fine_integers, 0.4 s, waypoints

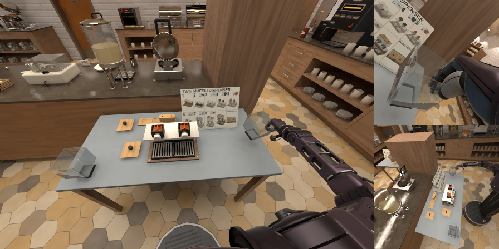R 476 -578 192, 40 -13 -91, 87 -27 42, 0, tips 10 34 104, 20 40 105, 5 45 105, -8 34 49, -18 34 44. Base. Head -14 46. Camera 129 -24 713, 68 -17 -72, -25 -97 0
47552,-57806,19244,22346,16366,3549,0,956,3368,10397,1971,4026,10491,519,4517,10503,-801,3390,4903,-1780,3398,4405,0,0,0,-2506,7985

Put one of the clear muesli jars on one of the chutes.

47956,-56305,20937,22098,16630,3702,0,2275,7565,7400,1358,2188,9473,318,2219,8903,-896,3555,4684,-1775,3469,4265,1,6,0,-2482,7981
